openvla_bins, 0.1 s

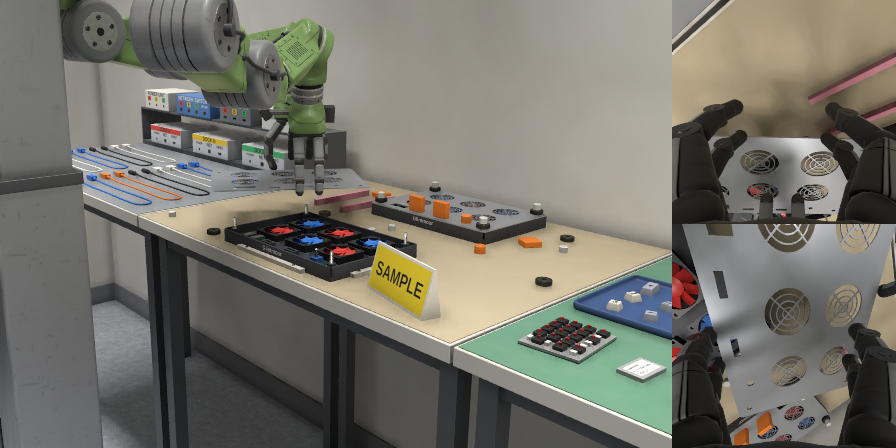R -61 -105 1442, -5 85 52, -15 -52 84, 126, tips 18 -75 146, 18 74 146, -18 74 147, -18 -75 146. L -88 -133 1597, 0 99 17, 99 -3 16, 83, tips 18 50 147, 18 -50 147, -18 -49 147, -18 50 147. Base. Camera 382, 1 -97 -26

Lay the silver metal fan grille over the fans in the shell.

131 132 112 129 146 131 238 128 128 128 128 128 128 128 128 128 128 128 128 141 133 112 128 147 134 170 128 128 128 128 128 128 128 127 128 128 128 128 128 128 128
